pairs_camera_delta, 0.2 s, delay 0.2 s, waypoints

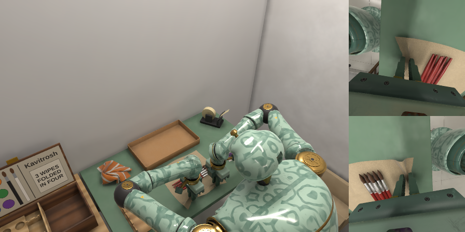R 195 310 1302, 4 77 63, 58 50 -65, 11. L 79 360 1248, 4 77 63, -58 -50 64, 11. Base. Camera 1087, -4 -77 -64

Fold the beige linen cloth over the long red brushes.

R: position x=-2 y=-1 z=+4 rotation rx=-0.1 ry=-0.4 rz=+0.7 grip=-7 | L: position x=-2 y=-1 z=+3 rotation rx=+0.3 ry=-0.1 rz=+0.1 grip=-7 | base forward=+0 left=+0 turn_left=+0.0
